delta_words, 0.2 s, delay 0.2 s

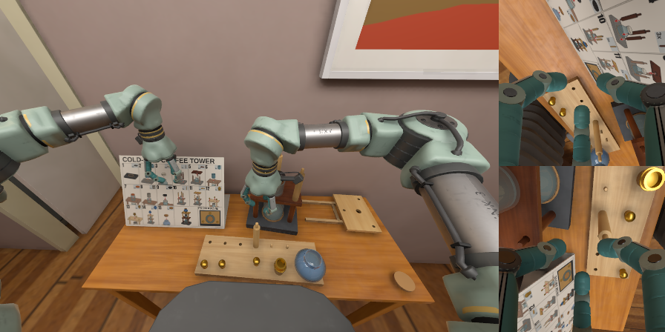R 38 407 330, 1 99 10, -53 9 -84, 37, tips 0 -27 147, 23 13 147, -23 14 147. L -267 377 417, 0 100 0, 3 0 100, 36, tips 0 26 147, 23 -13 147, -23 -13 147. Base. Camera 645, 0 62 78, 100 0 0

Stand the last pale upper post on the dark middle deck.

R left 14 down 40 near 29 tipaway 0 open 1t500501500i499499500m500500500 L right 0 close 1t500500500i500500500m500500500 B500500500
